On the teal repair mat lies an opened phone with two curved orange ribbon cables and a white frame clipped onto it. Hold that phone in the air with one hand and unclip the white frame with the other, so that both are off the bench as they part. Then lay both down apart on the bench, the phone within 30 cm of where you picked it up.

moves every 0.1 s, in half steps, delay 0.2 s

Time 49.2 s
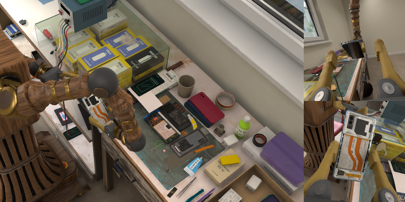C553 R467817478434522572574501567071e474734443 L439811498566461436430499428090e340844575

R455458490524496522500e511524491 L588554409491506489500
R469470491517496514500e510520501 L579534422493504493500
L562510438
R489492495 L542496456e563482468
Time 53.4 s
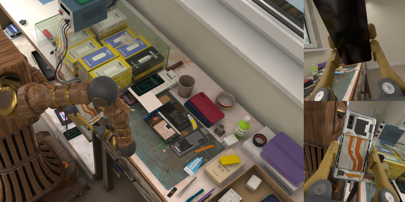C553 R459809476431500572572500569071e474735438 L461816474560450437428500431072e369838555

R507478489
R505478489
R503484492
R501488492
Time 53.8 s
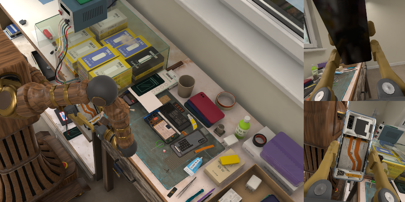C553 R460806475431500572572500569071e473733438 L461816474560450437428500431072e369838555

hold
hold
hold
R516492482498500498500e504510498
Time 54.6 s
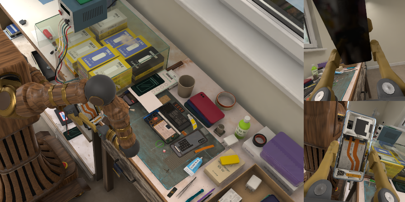C553 R464804472431502572572500569071e471732434 L461816474560450437428500431072e369839555

R592570455463506469500
R592576455461506468500
R592578455461506466500
R592578455459506466500
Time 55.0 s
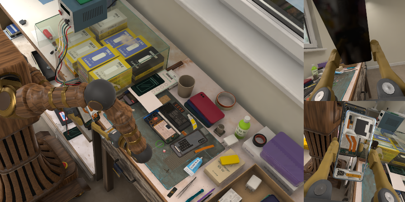C553 R477812465434523572574501567071e473735434 L461816474560450437428500431072e369839555

R594578455458506464500
R594578455458506464500
R594578455460506464500
R594578455461506466500
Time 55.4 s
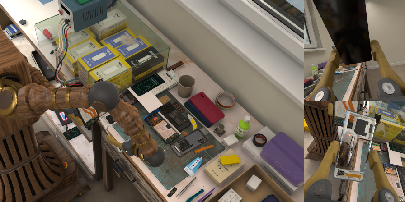C553 R492824458442548566576502565071e476740436 L461816474560450437428500431072e369839555

R596578455461506466500
R596576455461506466500
R594578455461506466500
R591584459465506469500
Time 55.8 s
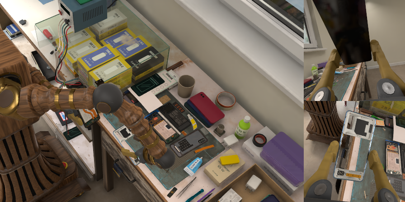C553 R507836451454570555578502562071e478746439 L461816474560450437428500431072e369839555

R583592466471506475500
R566590478480504482500
R545582486
R524562494
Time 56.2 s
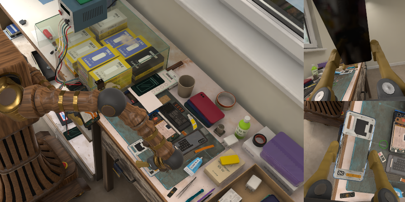C553 R521849445467584543580501560071e481758441 L461816474560450437428500431072e369839555

R510544497
hold
hold
R494502501
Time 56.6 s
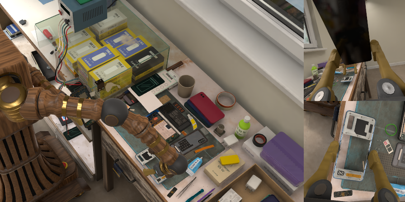C553 R526859444470586540580500560071e482767441 L461816474560450437428500431072e369839555

hold
hold
hold
hold
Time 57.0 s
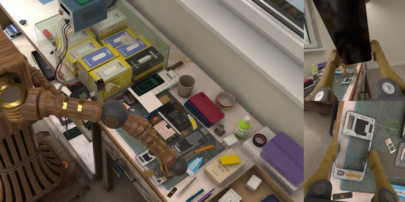C553 R526860444470587540580500559071e482768440 L461816474560450437428500431072e369839555

hold
hold
R496496500
hold
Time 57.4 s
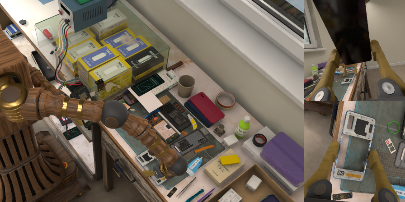C553 R526860444470587540580500559071e482768440 L461816474560450437428500431072e369839555

hold
hold
R494498501500500500516
hold
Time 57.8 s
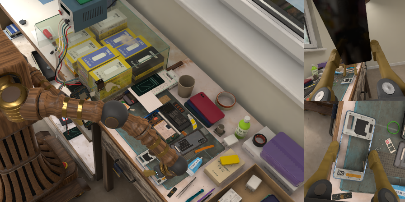C553 R527860444470587540580500559071e482768441 L461816474560450437428500431072e369839555

hold
hold
R492492499
R486470499e502496520
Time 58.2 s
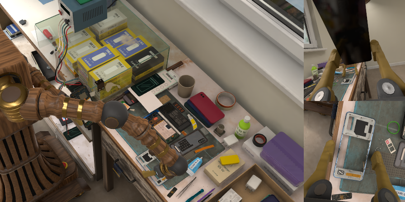C553 R527861444470586540580500560088e482768441 L461816474560450437428500431072e369839555

R478444502502500500500
R459414510507500505500
R439396516515498511500
R420394526524496520500
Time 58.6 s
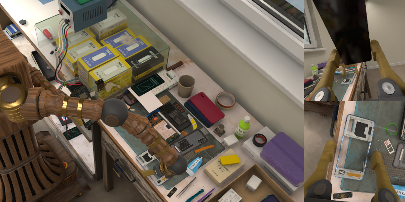C553 R525856445470586541580500559088e482761442 L461816474560450438428500431072e369839555

R407400533531494527500
R401408538535494531500
R397414540539494534500
R398416542539494534500
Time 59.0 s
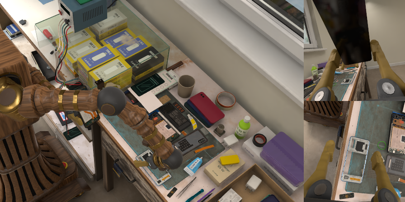C553 R514841449462578550579500561088e479747440 L461816474560449437428500431072e369839555

R397416540541494534500
R399416540539494534500
R399414540541494534500e493484495
R399414540542492536500
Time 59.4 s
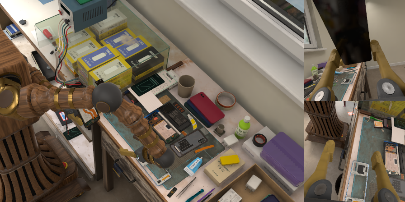C553 R499829455449559563578501563088e476740436 L461816474560450437428500431072e369839555

R399414540542492536500
R399414540539492534500
R399416538539494534500
R399418540539494534500
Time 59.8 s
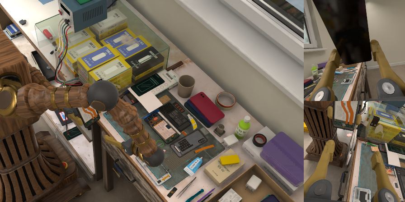C553 R484816462438534571575501566088e473735434 L461816474560450437428500431072e369838555

R400426542537494533500
R406454547531494525500
R417486552520496516500
R434510548511498509500
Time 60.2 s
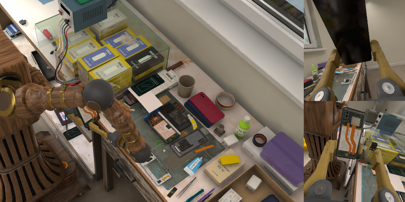C553 R469805468432509573574501568088e471731431 L461816474560450437428500431072e369838555

R449520539
R464520528
R474516521
R483510512
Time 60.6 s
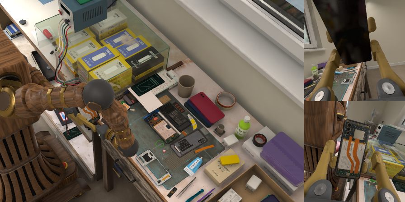C553 R460805476431500573573500569088e472733432 L461816474560450437428500431072e369838555

Re512516523
hold
hold
hold
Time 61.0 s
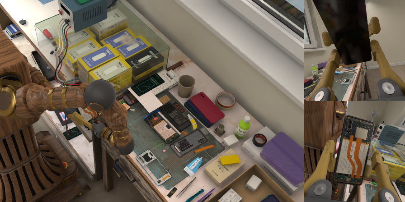C553 R457807478431500573573500569088e472734434 L461816474560450437428500431072e369839555

R498498498500500500473
hold
hold
hold
